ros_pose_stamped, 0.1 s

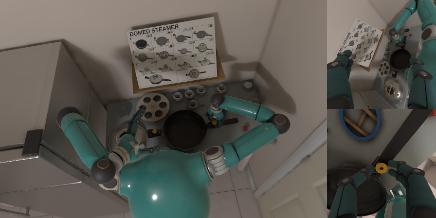R 343 -312 943, -2 0 -100, -77 -64 1, 30, tips 0 -24 145, 12 23 147, -12 23 147. L 105 10 1432, 70 -55 -46, -68 -29 -68, 126, tips 0 75 145, 12 -74 147, -12 -74 147. Base. Camera -279 -93 2178, 53 5 -85, -11 -99 -12
right_pose: {position: {x: 0.3434, y: -0.3124, z: 0.9434}, orientation: {x: 0.906, y: -0.423, z: -0.010, w: 0.002}}
right_gripper: {position: 0.0302}
right_thumb: {thumb_x: 0.0000, thumb_y: -0.0242, thumb_z: 0.1455}
right_index: {index_x: 0.0115, index_y: 0.0231, index_z: 0.1466}
right_middle: {middle_x: -0.0115, middle_y: 0.0232, middle_z: 0.1469}
left_pose: {position: {x: 0.1047, y: 0.0099, z: 1.4324}, orientation: {x: -0.614, y: 0.592, z: -0.519, w: 0.050}}
left_gripper: {position: 0.1261}
left_thumb: {thumb_x: 0.0000, thumb_y: 0.0751, thumb_z: 0.1454}
left_index: {index_x: 0.0115, index_y: -0.0741, index_z: 0.1465}
left_middle: {middle_x: -0.0115, middle_y: -0.0741, middle_z: 0.1465}
base: {forward: 0.0000, left: 0.0000, turn_left: 0.000}

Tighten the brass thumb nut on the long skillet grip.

right_pose: {position: {x: 0.3434, y: -0.3124, z: 0.9464}, orientation: {x: 0.981, y: -0.195, z: -0.007, w: 0.000}}
right_thumb: {thumb_x: 0.0000, thumb_y: -0.0243, thumb_z: 0.1454}
right_index: {index_x: 0.0115, index_y: 0.0229, index_z: 0.1465}
right_middle: {middle_x: -0.0115, middle_y: 0.0226, middle_z: 0.1469}
left_pose: {position: {x: 0.1027, y: 0.0098, z: 1.4339}, orientation: {x: -0.613, y: 0.592, z: -0.521, w: 0.051}}
base: {forward: 0.0000, left: 0.0001, turn_left: 0.000}
